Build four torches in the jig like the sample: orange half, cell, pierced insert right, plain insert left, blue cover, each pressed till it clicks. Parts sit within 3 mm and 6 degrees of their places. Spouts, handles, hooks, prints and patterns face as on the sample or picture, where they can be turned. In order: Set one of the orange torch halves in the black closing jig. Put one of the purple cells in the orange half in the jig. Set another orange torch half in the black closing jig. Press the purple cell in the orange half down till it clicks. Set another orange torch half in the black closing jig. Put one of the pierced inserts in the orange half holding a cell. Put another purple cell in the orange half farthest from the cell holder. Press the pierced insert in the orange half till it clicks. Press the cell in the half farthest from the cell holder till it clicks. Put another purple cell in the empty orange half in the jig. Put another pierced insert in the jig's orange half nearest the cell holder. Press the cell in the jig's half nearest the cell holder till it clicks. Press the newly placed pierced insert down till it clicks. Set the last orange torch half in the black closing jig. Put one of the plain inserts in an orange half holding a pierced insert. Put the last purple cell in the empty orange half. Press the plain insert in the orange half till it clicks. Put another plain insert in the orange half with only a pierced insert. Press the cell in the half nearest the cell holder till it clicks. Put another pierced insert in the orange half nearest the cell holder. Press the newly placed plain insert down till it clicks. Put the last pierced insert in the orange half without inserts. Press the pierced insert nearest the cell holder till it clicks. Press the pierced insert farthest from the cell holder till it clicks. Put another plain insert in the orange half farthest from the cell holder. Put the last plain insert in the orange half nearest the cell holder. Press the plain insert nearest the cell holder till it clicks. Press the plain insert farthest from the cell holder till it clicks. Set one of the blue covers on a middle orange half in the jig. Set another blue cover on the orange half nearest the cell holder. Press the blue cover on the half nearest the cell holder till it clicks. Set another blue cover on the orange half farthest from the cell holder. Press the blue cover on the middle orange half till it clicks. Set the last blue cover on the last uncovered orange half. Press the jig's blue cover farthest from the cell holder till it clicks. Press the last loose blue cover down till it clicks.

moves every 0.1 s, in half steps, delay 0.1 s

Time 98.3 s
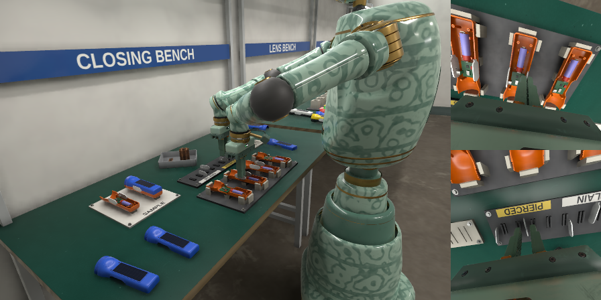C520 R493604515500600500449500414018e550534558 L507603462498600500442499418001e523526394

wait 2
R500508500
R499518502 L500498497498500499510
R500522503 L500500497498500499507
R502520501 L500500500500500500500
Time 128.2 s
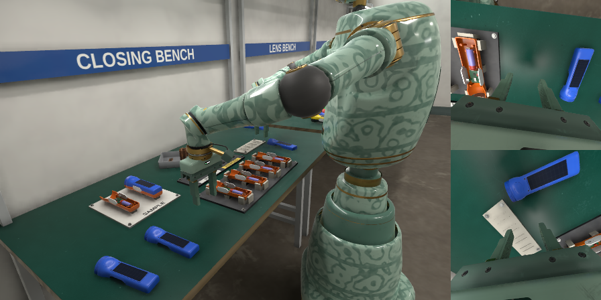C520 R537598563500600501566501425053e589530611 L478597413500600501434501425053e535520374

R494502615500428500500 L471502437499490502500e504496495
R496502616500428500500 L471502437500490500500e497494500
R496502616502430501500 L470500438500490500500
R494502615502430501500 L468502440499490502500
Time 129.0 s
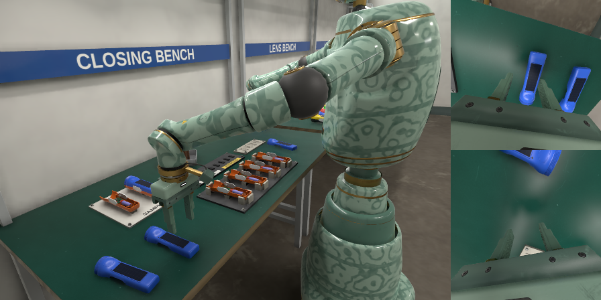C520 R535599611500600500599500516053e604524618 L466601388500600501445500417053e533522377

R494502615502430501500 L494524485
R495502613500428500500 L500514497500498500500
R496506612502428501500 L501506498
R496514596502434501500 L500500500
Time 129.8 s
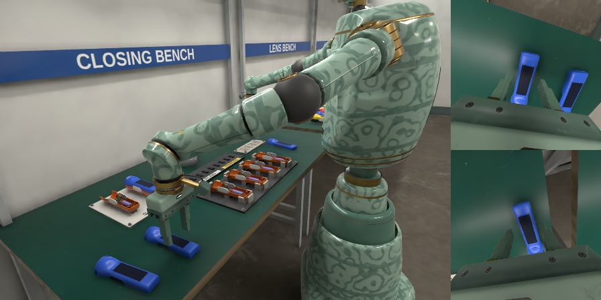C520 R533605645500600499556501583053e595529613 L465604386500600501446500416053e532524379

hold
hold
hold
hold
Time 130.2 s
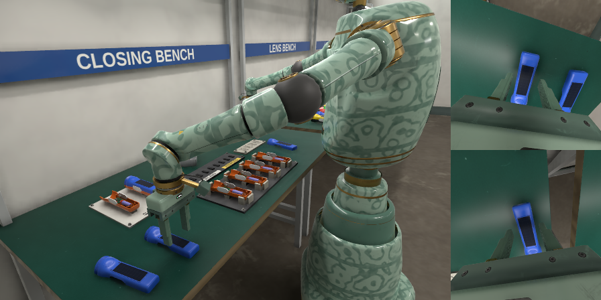C520 R533606645500600500554500584053e595530613 L465604386500600501446500416053e532524379

R500500500
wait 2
R501510498501500498500 L500512500499500502500
R503522500 L502526501
R503530500501500498500 L502534501
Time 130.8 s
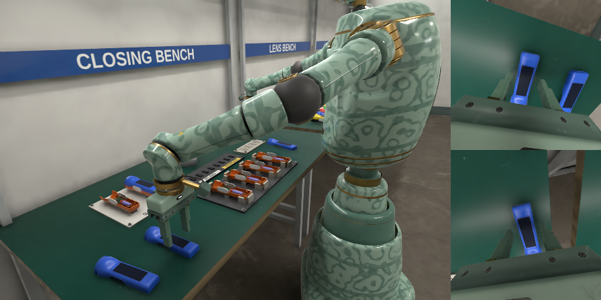C520 R533608645501600500554500584053e594531612 L465607386499600500446500416053e532525380

R502528501 L501532498
R500520500 L501522498
R500510500 L502512501
hold
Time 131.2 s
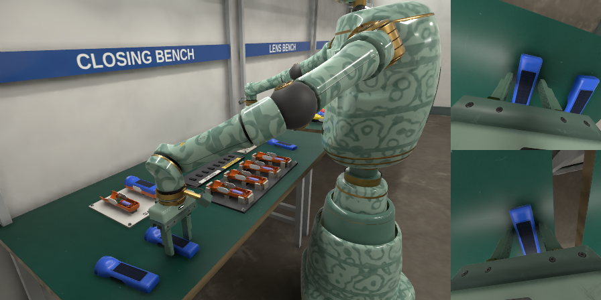C520 R533613645501600500554499584053e592533611 L465612386499600500446500416053e531528382

hold
R501500498502500501474 L501498498500500500474
hold
hold
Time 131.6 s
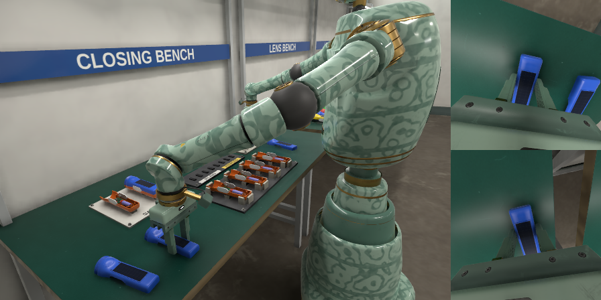C520 R533613645500600501554499584037e593533611 L465612386499600500446500416037e531528382

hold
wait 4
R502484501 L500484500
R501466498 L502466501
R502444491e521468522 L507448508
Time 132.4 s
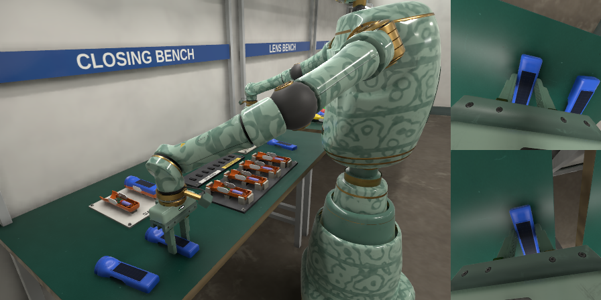C520 R534611645501600501554499584036e594532612 L465610386499600500446500416036e532526380

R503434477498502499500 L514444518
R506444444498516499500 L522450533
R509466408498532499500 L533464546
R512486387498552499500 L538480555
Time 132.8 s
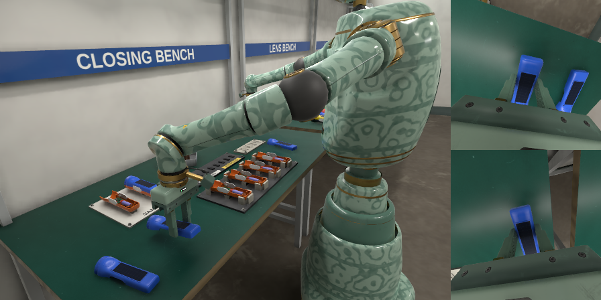C520 R534600637501600502560498580036e602525617 L468600391499600500446499416039e536520374

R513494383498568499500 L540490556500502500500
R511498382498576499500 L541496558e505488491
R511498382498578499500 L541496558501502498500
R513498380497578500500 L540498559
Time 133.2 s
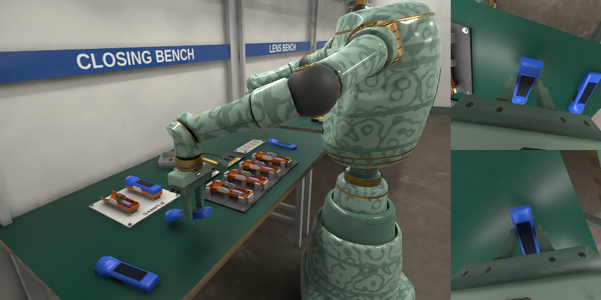C520 R536598613501600502590498544036e605524618 L476598403499600499445499416036e538518371

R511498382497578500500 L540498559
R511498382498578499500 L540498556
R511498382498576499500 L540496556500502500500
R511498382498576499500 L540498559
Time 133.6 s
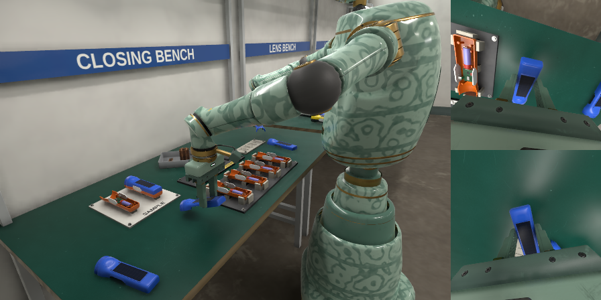C520 R538598589501600501599499490036e602526617 L484597415499600500445499416036e538518371

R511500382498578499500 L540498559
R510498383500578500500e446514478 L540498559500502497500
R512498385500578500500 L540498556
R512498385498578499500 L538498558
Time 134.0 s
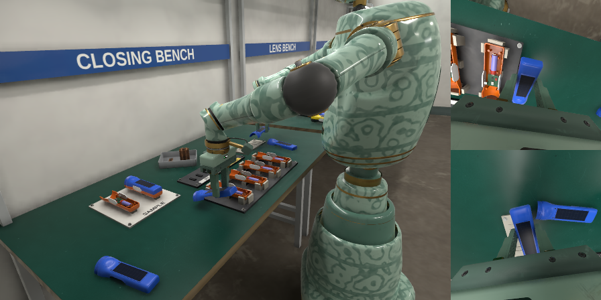C520 R541598565500600501579500439036e591529612 L493597427500600499444499417036e535519374

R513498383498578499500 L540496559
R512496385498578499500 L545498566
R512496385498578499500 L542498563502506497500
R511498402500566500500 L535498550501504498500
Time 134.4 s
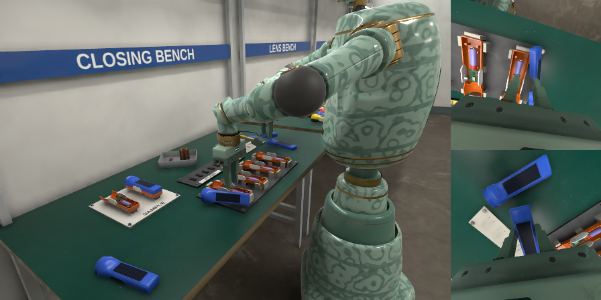C520 R543597541501600500536500407036e576533602 L501597439500600499444499417027e532521379

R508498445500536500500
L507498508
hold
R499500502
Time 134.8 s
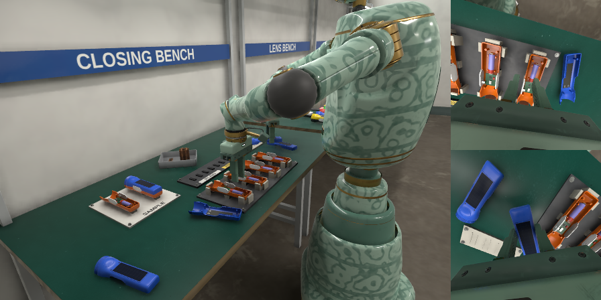C520 R544597531501600500514499401036e572534598 L504596444500600499443499418027e531521380

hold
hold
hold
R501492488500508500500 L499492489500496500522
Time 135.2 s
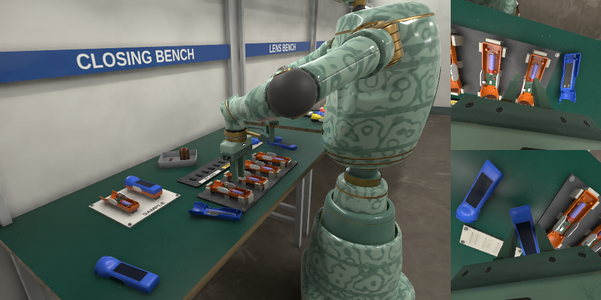C520 R543597531501600499514499401036e572534597 L504596444500600499443499418027e531521380

R503486474500516500500 L495484473500492503500
R505486461500526500500 L491484453502486504500
R507492455500532500500 L489492436502482504500
R507498452500536500500 L488500427502480504500
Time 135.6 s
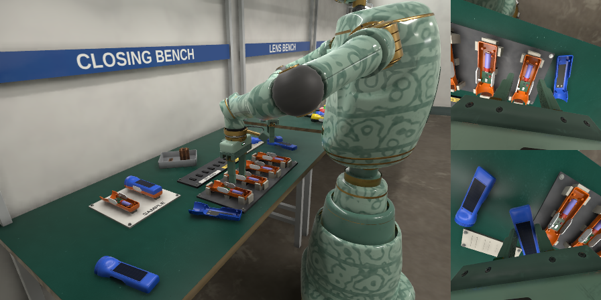C520 R544595526501600499500499400036e567534593 L503594437498600500449499414049e536519373

R505500451500538500500 L488504427500480503500
R505502451500538500500 L489512430502480504500
R505504451500536500500 L489522433502480504500
R504504452500536500500 L490538444502480504500
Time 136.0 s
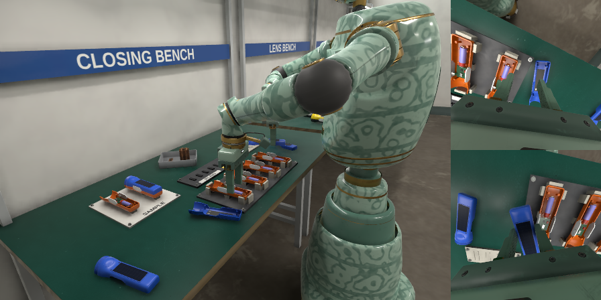C520 R545596516501600500473500404036e561534585 L500596422496600501462499407049e544517366

R506506454500536500500 L494550459502482501500
R506510454500534500500 L497546478502488501500
R506512457500530500500e486516459 L499532492500494503500
R505516468500522500500 L500516500
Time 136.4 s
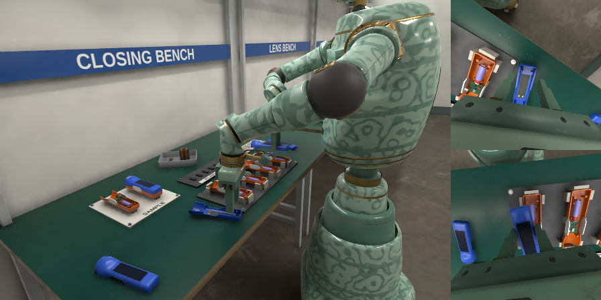C520 R546597506501600500450500413036e556536576 L499605415494600502472500404049e545519365

R504518482500514500500
R501512493
hold
R502500501
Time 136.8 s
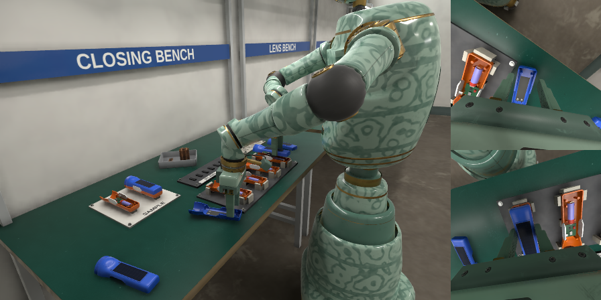C520 R546600502501600500443500418036e556538573 L499606415494600501473500404049e545520365

R502500501
hold
hold
hold
R502508501 L501504498
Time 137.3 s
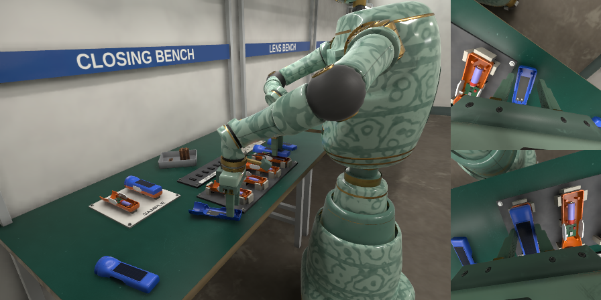C520 R546600502501600500443500418036e557538574 L499606415494600501473500404049e545520365

R500516503 L502508501501498498500
R500518503 L502514501
R500514500 L500514500
R501510498499500502500 L501512498
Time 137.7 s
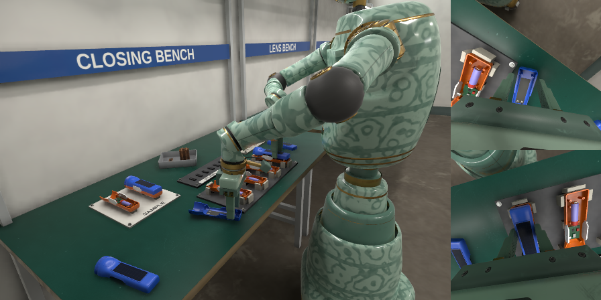C520 R546604503501600500443500418036e558540574 L499609415494600502474500404049e545521366

R500508500499500502514 L502508501
L502506501
R502502501
hold
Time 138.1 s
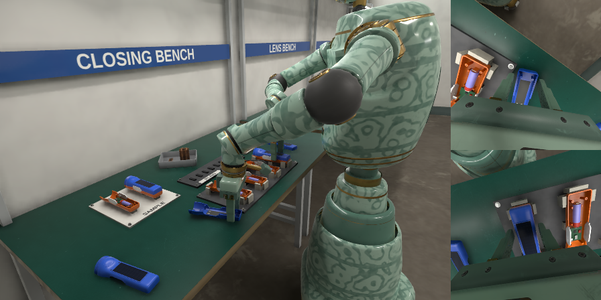C520 R546605503500600499443500418050e558541574 L499610415494600502474500404049e544522366

R500496500 L500500500500500500479
R500488500
R500480500
R502476501
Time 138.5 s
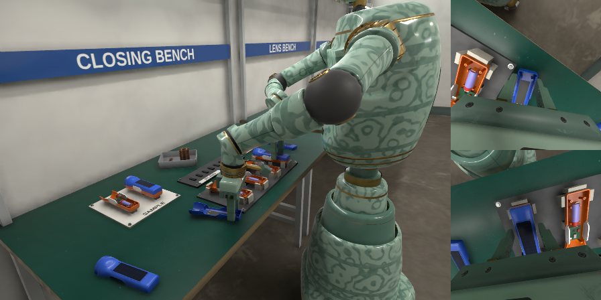C520 R546603503500600499443500418050e558540574 L499611415494600502474500404037e544522366

R502478501500500500465
R500484500
L501498498
L501492498
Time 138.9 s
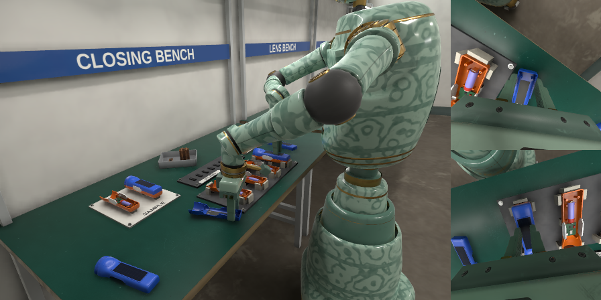C520 R546600503500600499443499418015e556537574 L499611415494600502474500404036e544522366

R503502500 L502482501
R503506500 L502468501
R500510500 L500456503
R500514500 L497446510500500497500
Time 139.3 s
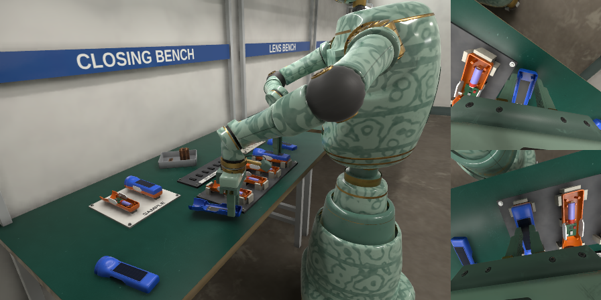C520 R546600503500600499443500418016e557538574 L499605415494600502474500404036e546519365

R500522500 L495440519498502493500
R502528501 L493442522498502493500
R502534501 L493448522498502493500
L495460516
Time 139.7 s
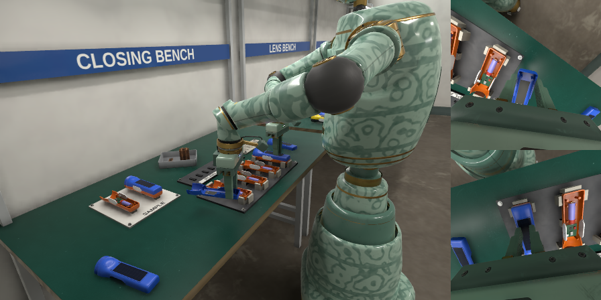C520 R546601503499600499443499418016e557538574 L498593419498600501473500404036e543516366

L494474511498500496500
R502524501 L495488506
R502514501
R502504501
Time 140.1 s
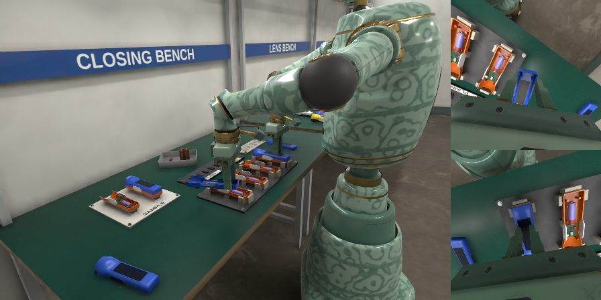C520 R546601503500600500443500418016e557538574 L497589421500600500473500404036e542516367

R502492501
R502476501
R501464498e493482502
R501474498
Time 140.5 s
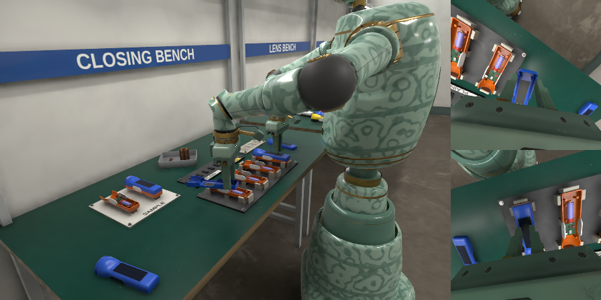C520 R546597503500600499443499418015e556536574 L497589421500600500473500404036e542515367

R500490500
hold
hold
hold
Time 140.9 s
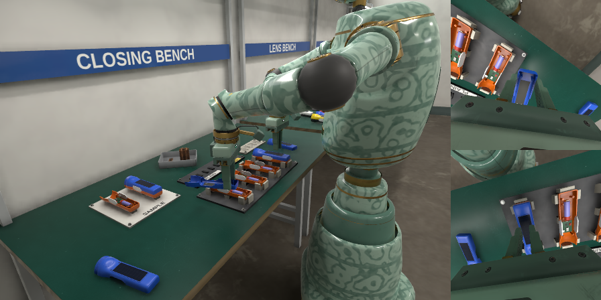C520 R546596503500600499443500418015e555535575 L497589421500600500473500404036e542515367

hold
B501505496
B503515488
B505526478
B507536470
